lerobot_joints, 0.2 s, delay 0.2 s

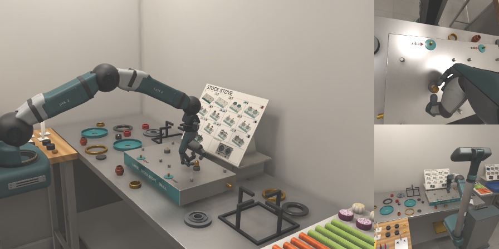R joints 12 57 60 62 -144, 698 -163 104, 41 -44 -80, -54 59 -60, 15, tips 17 26 106, 17 68 108, 6 43 74. Torso joints 684. Base. Camera -192 -1277 695, 57 77 -29, 80 -59 1
{"j1.pos": 11.5, "j2.pos": 57.4, "j3.pos": 60.1, "j4.pos": 62.3, "j5.pos": -144.1, "grip.pos": 16, "thumb_x.pos": 17.2, "thumb_y.pos": 25.8, "thumb_z.pos": 105.9, "index_x.pos": 17.2, "index_y.pos": 68.1, "index_z.pos": 108.0, "middle_x.pos": 6.5, "middle_y.pos": 43.3, "middle_z.pos": 74.3, "t1.pos": 684.4, "forward.pos": 0.0, "left.pos": 0.0, "turn_left.pos": 0.0}

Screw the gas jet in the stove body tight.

{"j1.pos": 12.3, "j2.pos": 55.4, "j3.pos": 64.6, "j4.pos": 59.8, "j5.pos": -169.8, "grip.pos": 8, "thumb_x.pos": 17.2, "thumb_y.pos": 30.8, "thumb_z.pos": 106.9, "index_x.pos": 17.2, "index_y.pos": 63.1, "index_z.pos": 108.0, "middle_x.pos": 6.5, "middle_y.pos": 43.3, "middle_z.pos": 73.7, "t1.pos": 684.3, "forward.pos": 0.0, "left.pos": 0.0, "turn_left.pos": 0.0}
